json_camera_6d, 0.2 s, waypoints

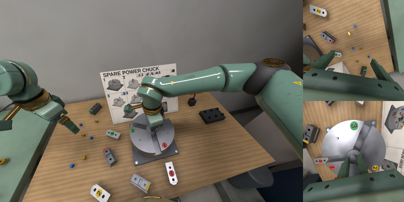R 1 113 457, 0 69 72, -33 -68 65, 23. L -332 90 385, 0 69 72, -92 -28 27, 110. Base. Camera 539, 0 -69 -72
{"right": {"position": [0.001, 0.113, 0.457], "rotation": [-0.945, 0.237, -0.226, -0.328, -0.681, 0.655], "gripper": 0.023}, "left": {"position": [-0.332, 0.090, 0.385], "rotation": [-0.392, 0.664, -0.636, -0.920, -0.280, 0.274], "gripper": 0.110}, "base": [0.000, 0.000, 0.000]}

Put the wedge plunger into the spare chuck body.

{"right": {"position": [0.001, 0.115, 0.458], "rotation": [-0.945, 0.237, -0.227, -0.328, -0.681, 0.654], "gripper": 0.012}, "left": {"position": [-0.332, 0.090, 0.384], "rotation": [-0.392, 0.665, -0.636, -0.920, -0.281, 0.273], "gripper": 0.110}, "base": [0.000, 0.000, 0.000]}
